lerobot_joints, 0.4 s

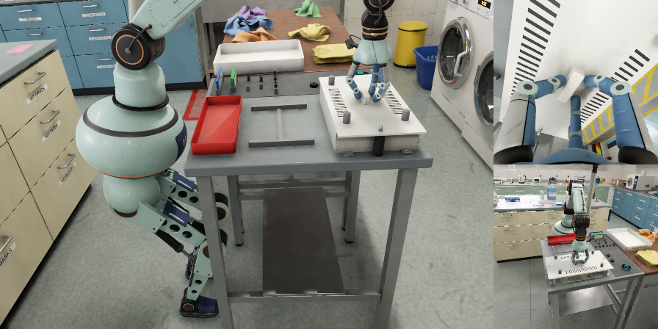R joints 12 38 67 2 65 -10, 583 -129 78, 0 0 -100, 100 -5 0, 34, tips 0 -26 147, 21 12 147, -23 13 146. Torso joints 202. Base. Camera 276 -1119 513, -3 84 -54, 100 -1 -7
{"j1.pos": 12.3, "j2.pos": 38.0, "j3.pos": 66.9, "j4.pos": 2.4, "j5.pos": 64.9, "j6.pos": -10.3, "grip.pos": 24, "thumb_x.pos": 0.0, "thumb_y.pos": -25.6, "thumb_z.pos": 146.7, "index_x.pos": 20.5, "index_y.pos": 11.6, "index_z.pos": 146.6, "middle_x.pos": -22.6, "middle_y.pos": 12.8, "middle_z.pos": 146.1, "t1.pos": 201.9, "forward.pos": 0.0, "left.pos": 0.0, "turn_left.pos": 0.0}

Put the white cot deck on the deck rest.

{"j1.pos": 12.3, "j2.pos": 38.0, "j3.pos": 67.0, "j4.pos": 2.4, "j5.pos": 64.8, "j6.pos": -10.3, "grip.pos": 19, "thumb_x.pos": 0.0, "thumb_y.pos": -27.2, "thumb_z.pos": 146.5, "index_x.pos": 14.4, "index_y.pos": 8.5, "index_z.pos": 146.6, "middle_x.pos": -17.5, "middle_y.pos": 9.8, "middle_z.pos": 146.2, "t1.pos": 201.9, "forward.pos": 0.1, "left.pos": 0.0, "turn_left.pos": 0.0}
